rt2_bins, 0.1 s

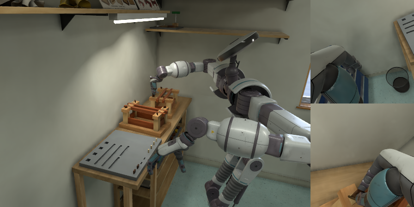R 524 -681 219, 0 -2 -100, 35 -94 2, 0, tips 21 45 153, 25 68 155, 9 55 79. L 479 497 266, 0 0 -100, -100 0 0, 119, tips 22 14 152, 30 -130 154, 6 -130 154. Base. Camera 563 1358 920, -2 -93 -37, -100 2 2

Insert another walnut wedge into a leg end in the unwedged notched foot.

0 128 129 127 128 128 128 255 128 128 128 128 128 128 128 128 128 128 128 128 128 128 128 0 128 128 128 128 128 128 128 128 128 128 128 128
